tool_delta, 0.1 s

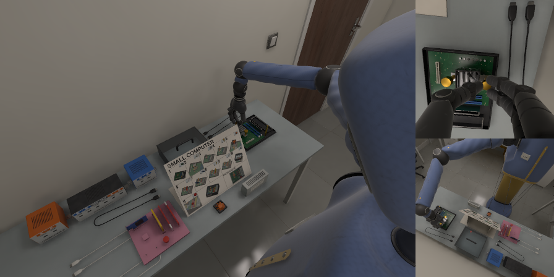R 159 985 1033, 1 100 1, -61 0 79, 6, tips 0 -15 176, 15 12 177, -15 15 178. Base. Camera 1065, -2 74 67, 100 3 0

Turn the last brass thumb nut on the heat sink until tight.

R502500502500500548496t500501499i500500499m500495499 B500500500
